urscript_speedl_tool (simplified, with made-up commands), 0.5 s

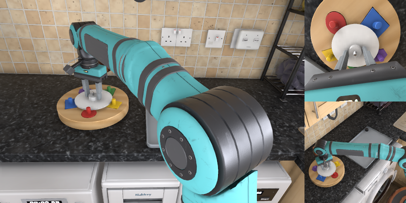R -208 411 665, 0 100 0, -94 0 34, 43. Camera 476, 3 55 84, 100 -5 0

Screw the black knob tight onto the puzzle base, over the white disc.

speedl(in_tool([-0.029, -0.171, -0.046, 0.00, -0.01, -0.14]), a=5)
rq_move(156)
